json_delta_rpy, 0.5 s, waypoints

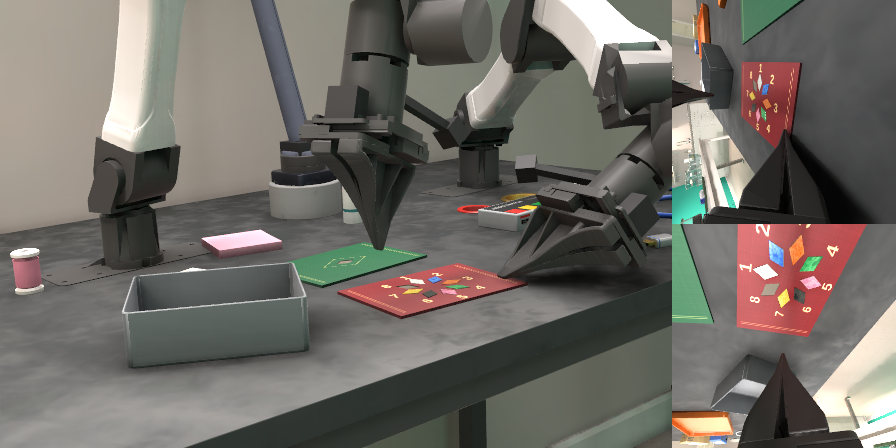R 395 -225 63, 11 -32 -94, 95 31 0, 0. L 430 -90 11, -23 -79 -57, 17 55 -82, 0. Camera 947 -734 236, -75 62 -21, 65 76 -5

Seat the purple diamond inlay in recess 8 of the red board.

{"right": {"position": {"x": -3.8, "y": -108.9, "z": 14.7}, "rotation": {"roll": 10.6, "pitch": 3.6, "yaw": -12.3}}, "left": {"position": {"x": 0.0, "y": -0.2, "z": 0.0}, "rotation": {"roll": 0.0, "pitch": -0.1, "yaw": 0.0}}}
